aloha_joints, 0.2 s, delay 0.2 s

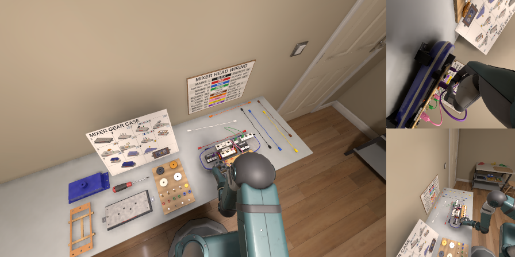R joints -82 71 123 -89 -81, 164 494 118, 70 65 -30, -69 72 -3, 0, tips 17 41 107, 19 51 109, 6 45 62. Torso joints 813. Base. Head 82 58. Camera -50 240 930, 7 52 -85, 99 -14 0
[-1.425, 1.235, 2.147, -1.549, -1.409, 0.00, 0.017, 0.041, 0.107, 0.019, 0.051, 0.109, 0.006, 0.045, 0.062, 0.813, 0.000, 0.000, 0.000, 1.432, 1.014]

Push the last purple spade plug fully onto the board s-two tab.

[-1.424, 1.228, 2.156, -1.552, -1.418, 0.00, 0.022, 0.067, 0.086, 0.025, 0.027, 0.087, 0.006, 0.045, 0.062, 0.813, 0.000, 0.000, 0.000, 1.431, 1.014]
